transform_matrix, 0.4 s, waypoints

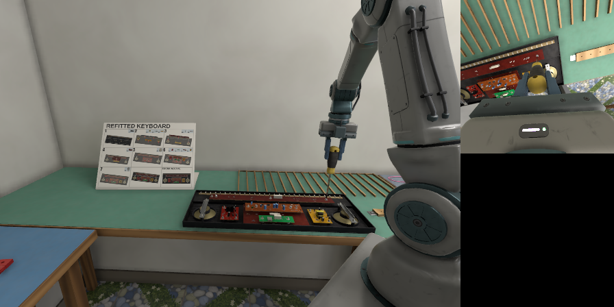R 365 -307 197, 1 -1 -100, -81 -59 0, 32. Base. Camera 45 465 445, 71 -63 -30, -66 -75 1
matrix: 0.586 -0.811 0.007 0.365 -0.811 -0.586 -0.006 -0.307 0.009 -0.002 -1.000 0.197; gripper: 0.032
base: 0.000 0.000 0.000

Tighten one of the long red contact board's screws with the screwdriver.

matrix: 0.164 -0.986 0.004 0.366 -0.986 -0.164 -0.009 -0.308 0.009 -0.003 -1.000 0.188; gripper: 0.022
base: 0.000 0.000 0.001
